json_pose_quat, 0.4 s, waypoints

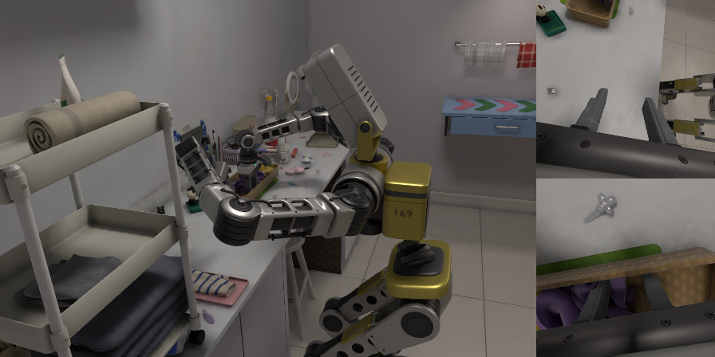R 524 -275 790, 0 -9 -100, 1 100 -9, 43. L 434 126 972, -4 -65 -76, -100 2 4, 49. Base. Camera -159 1219 1492, 35 -86 -37, -93 -36 -6
{"right": {"position": [0.524, -0.275, 0.790], "rotation": [0.002, 0.007, 0.999, -0.044], "gripper": 0.043}, "left": {"position": [0.434, 0.126, 0.972], "rotation": [0.260, 0.660, -0.667, 0.230], "gripper": 0.049}, "base": [0.000, 0.000, 0.000]}

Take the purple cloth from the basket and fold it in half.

{"right": {"position": [0.524, -0.281, 0.789], "rotation": [-0.004, 0.007, 0.999, -0.046], "gripper": 0.028}}
